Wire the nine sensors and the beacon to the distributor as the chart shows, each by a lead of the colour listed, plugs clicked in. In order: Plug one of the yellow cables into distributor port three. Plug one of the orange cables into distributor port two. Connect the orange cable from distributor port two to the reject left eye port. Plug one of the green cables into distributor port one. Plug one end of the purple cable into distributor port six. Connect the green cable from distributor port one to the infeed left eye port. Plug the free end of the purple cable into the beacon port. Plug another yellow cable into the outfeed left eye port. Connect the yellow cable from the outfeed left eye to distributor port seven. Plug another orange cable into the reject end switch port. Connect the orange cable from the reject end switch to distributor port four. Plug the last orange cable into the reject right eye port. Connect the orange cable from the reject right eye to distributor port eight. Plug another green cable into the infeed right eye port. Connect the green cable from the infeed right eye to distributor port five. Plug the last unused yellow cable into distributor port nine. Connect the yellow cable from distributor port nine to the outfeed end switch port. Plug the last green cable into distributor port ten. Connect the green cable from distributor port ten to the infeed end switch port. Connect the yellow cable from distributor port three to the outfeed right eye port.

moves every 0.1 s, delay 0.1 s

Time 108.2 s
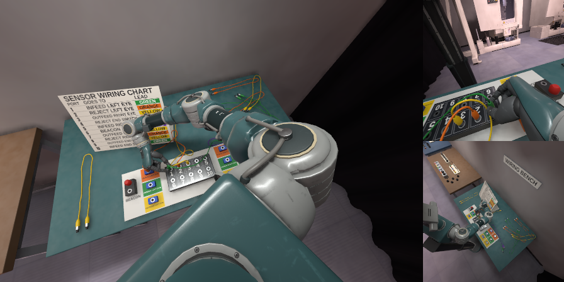C564 R449662295571568482478497403001t515536624i517559625m507545563r490543556l478542551e490597325 E456564

R500495499
R500494498t504523491i503476490
R500495498t504515495i502484494
Rt504512496i501487495
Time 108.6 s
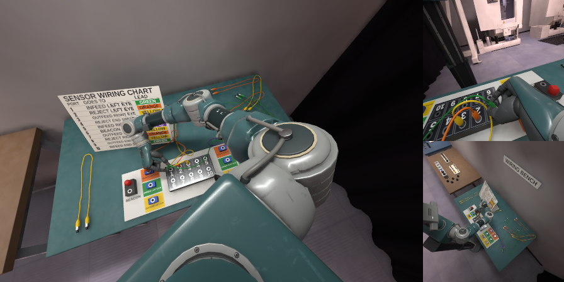C564 R449660295570569482477498403001t513536624i517559626m507545563r490543556l478542551e492596326 E456564

hold
R500500499
Ri501487496
hold
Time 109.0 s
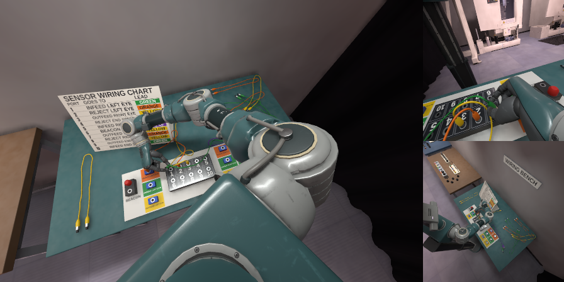C564 R449660295570569482477498403002t514535624i517559625m507545563r490543556l478542551e492596326 E456564

R502500498502499500500
R503500498504497499500
R503500499504495499500
R503500498504495499500
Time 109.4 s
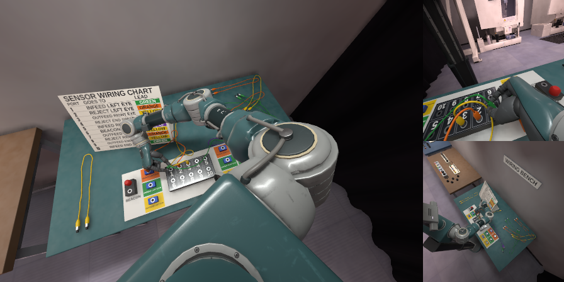C564 R450660295571569486479501402002t514535624i516560626m507545563r490543556l478542551e492595326 E456564

R504500498505496500500e496493503
R504500498505496500500e496494502
R503500499504495499500
R503500498504496499500
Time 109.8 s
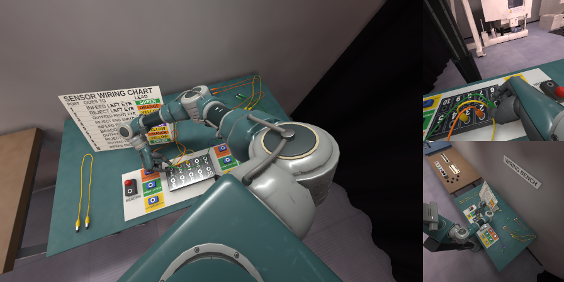C564 R452660295572569495486507401002t514536624i516560626m507545563r490543556l478542551e490593327 E456564

R502500498
R501500498501499500500
hold
hold
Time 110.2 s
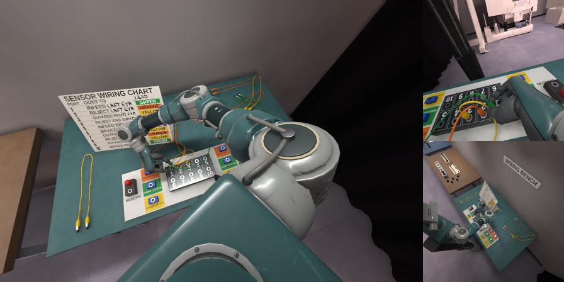C564 R452660295573569501490511401002t514536624i516560626m507545563r490543556l478542551e490593327 E456564

R498500500495505497500
R497500501491509494500
R498501500493506496500
R499502499
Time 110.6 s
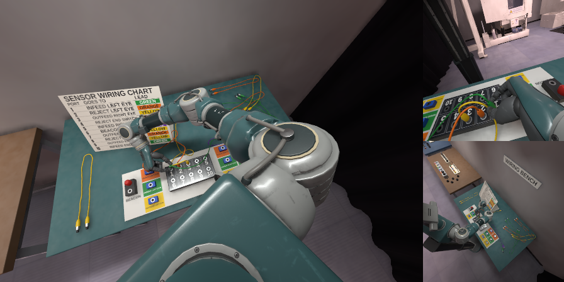C564 R452660295576565491484505401002t514536624i516560626m507545563r490543556l478542551e489595325 E456564

R500502498
R501502498
R500502498
R500502499
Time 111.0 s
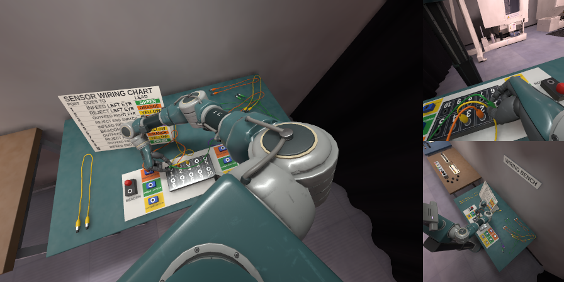C564 R452661295576564488483502401002t514536624i516560626m507545563r490543556l478542551e489596324 E456564

hold
hold
hold
R500500498
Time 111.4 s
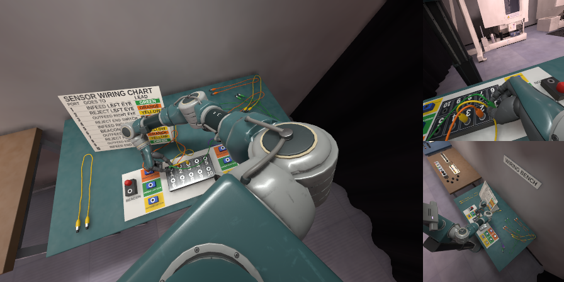C564 R452662295576564489483503401002t515536624i516560626m507545563r490543556l478542551e488596324 E456564

R499501498
R498500499
R497500500
R495500500
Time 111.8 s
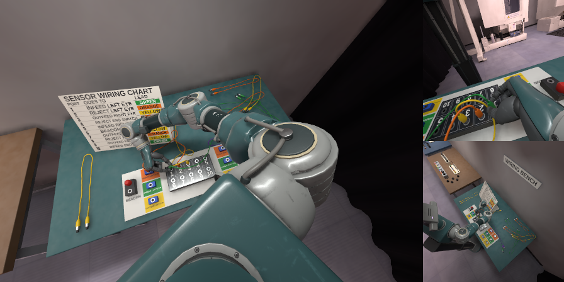C564 R451662295576564489483502401002t514536624i516560626m507545563r490543556l478542551e488596323 E456564

R495499500
hold
hold
R500500498
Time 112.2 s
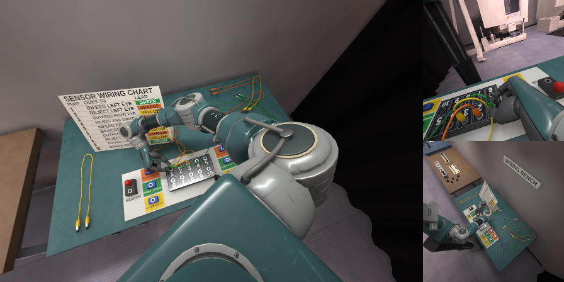C564 R449662296576564488483502401002t514536624i516560626m507545563r490543556l478542551e486596322 E456564

hold
hold
hold
Rt502515495i502484494
Rt502516495i502483494
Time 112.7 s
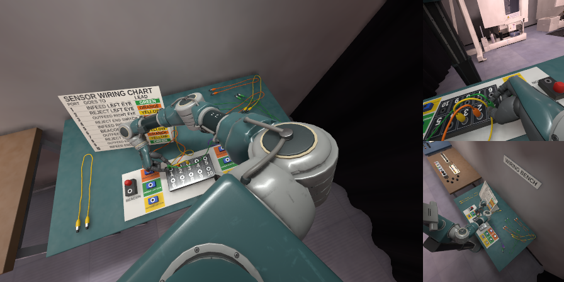C564 R449662296576564488483502401002t515536624i516560626m507545563r490543556l478542551e486596322 E456564

R499502498
R499504498
R500505499t503520493i504481493
R501506499t502523491i504478491
